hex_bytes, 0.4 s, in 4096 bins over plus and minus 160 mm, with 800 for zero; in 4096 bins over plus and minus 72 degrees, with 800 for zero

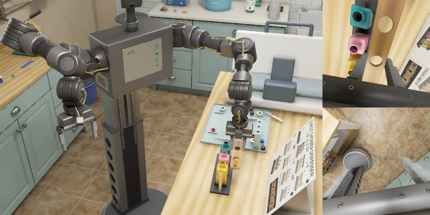R -314 823 1102, 0 100 0, -80 0 -60, 110. L 309 1061 1343, 0 100 0, 97 0 -25, 39. Base. Camera 1230, -1 53 85, 100 3 0

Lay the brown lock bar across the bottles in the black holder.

8008008008008008000007FE5838D9800800800BD9800800800
